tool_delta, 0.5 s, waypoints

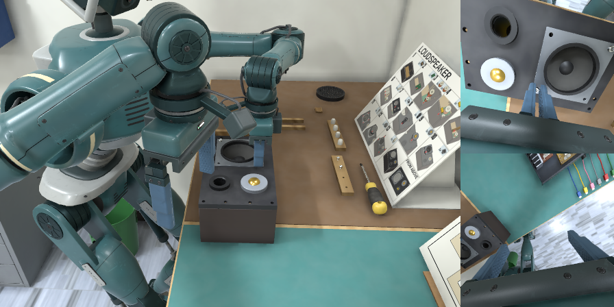R -57 347 415, 0 100 0, -38 0 -93, 110. L 64 526 736, 0 100 -2, 4 2 100, 8. Base. Camera 656, 0 57 82, 100 0 0

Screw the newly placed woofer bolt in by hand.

R501500500500500500500 L496502500499500625492 B500500500
